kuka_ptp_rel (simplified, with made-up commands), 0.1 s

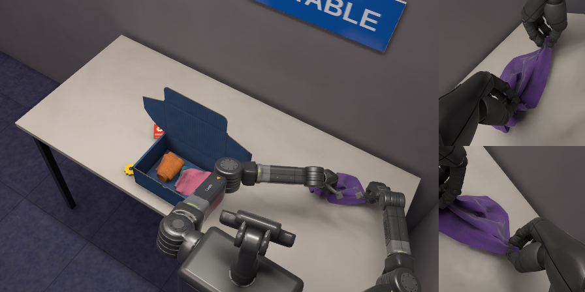R joints 70 31 -69 60 67 -49 3, 672 -210 845, 2 1 -100, 92 39 3, 0, tips 15 48 121, 20 59 126, 4 55 125, -12 52 122, -28 54 109. L joints 74 6 -83 65 44 -58 55, 616 -57 845, 1 -7 -100, -98 22 -2, 0, tips 16 -49 121, 24 -57 125, 3 -55 125, -13 -51 122, -27 -53 109. Torso joints 283. Base. Camera -364 -123 2297, 51 29 -81, 54 -84 4

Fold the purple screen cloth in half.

R: PTP_REL {A1 0.36, A2 0.44, A3 0.28, A4 1.01, A5 0.31, A6 -0.46, A7 -0.74}
L: PTP_REL {A1 0.57, A2 0.32, A3 0.41, A4 0.67, A5 -0.45, A6 -0.97, A7 0.97}
